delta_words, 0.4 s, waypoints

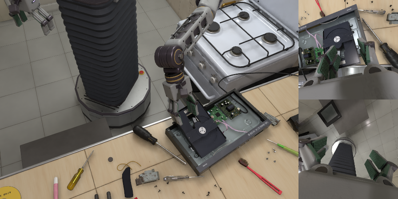R -419 616 773, 0 100 0, -92 0 38, 112. L 140 783 495, 30 86 -41, -83 3 -55, 62. Camera 891, 1 81 58, 100 -1 0

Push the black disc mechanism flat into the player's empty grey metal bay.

R right 1 near 1 tipaway 0 L right 6 down 28 near 9 tipnear 1 tipleft 1
